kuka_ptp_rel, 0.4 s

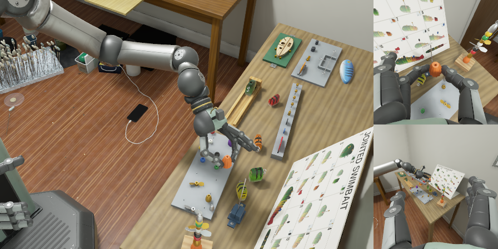R joints 5 27 15 140 -65 -4 146, 478 -99 414, 55 83 -7, 83 -54 15, 126, tips 0 -75 145, 23 74 147, 0 74 147, -23 74 147. L joints 22 37 2 88 -57 -24 131, 706 341 205, 76 -35 -55, -45 -89 -6, 19, tips 0 19 144, 23 -83 143, 0 -18 146, -23 -87 141. Torso joints 810. Base. Camera 971 -262 1075, -37 55 -75, 82 57 3

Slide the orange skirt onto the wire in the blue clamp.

R: PTP_REL {A1 -0.14, A2 0.02, A3 0.17, A4 0.25, A5 0.00, A6 0.06, A7 0.12}
L: PTP_REL {A1 23.15, A2 -1.04, A3 -10.56, A4 -27.43, A5 -9.96, A6 9.61, A7 -13.00}
L: GRIP(4.6)
L: SET_index({index_x 0.0, index_y 3.1, index_z 1.6})
